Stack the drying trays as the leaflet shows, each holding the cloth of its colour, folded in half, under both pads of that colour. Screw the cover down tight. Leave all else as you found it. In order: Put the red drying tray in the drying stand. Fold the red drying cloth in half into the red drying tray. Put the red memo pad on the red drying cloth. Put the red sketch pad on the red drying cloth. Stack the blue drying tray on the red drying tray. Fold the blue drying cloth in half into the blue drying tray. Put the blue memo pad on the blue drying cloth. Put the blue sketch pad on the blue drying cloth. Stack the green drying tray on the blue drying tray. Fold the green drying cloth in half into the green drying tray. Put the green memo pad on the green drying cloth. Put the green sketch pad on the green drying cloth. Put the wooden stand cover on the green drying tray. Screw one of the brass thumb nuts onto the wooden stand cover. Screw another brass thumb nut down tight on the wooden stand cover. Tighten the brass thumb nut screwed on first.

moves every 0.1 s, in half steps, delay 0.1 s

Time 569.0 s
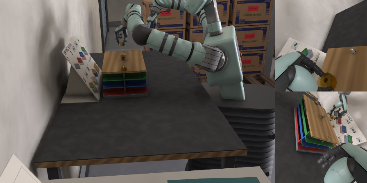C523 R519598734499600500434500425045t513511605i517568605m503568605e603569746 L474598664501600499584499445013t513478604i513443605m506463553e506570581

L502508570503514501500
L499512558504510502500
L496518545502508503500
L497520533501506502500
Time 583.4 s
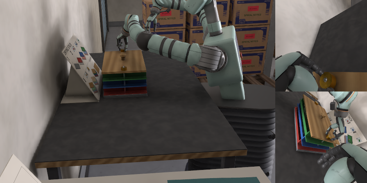C523 R519598734499600500434500425045t513511605i517568605m503568605e603569746 L473614684500600500576500435014t514479604i513442605m506463559e508581596

Lt498486497i502515497
Lt497486496i502515496
Lt497486496i503515495
Lt497485496i504516495
Lt499485496i505515495
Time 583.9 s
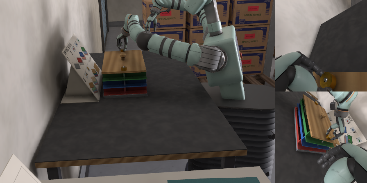C523 R519598734499600500434500425045t513511605i517568605m503568605e603569746 L473614684500600500576500435011t509477603i514444605m506463559e508581596

Lt499484497i504516496
Lt500484497
Lt502484498i500517495
Lt503486498i498517495
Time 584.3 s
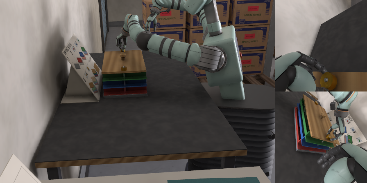C523 R519598734499600500434500425045t513511605i517568605m503568605e603569746 L473614684500600500576500435006t502472603i522444606m506463559e508581596

Lt497501501i504504500
Lt495505501i504501500
hold
Lt501507500i499497499
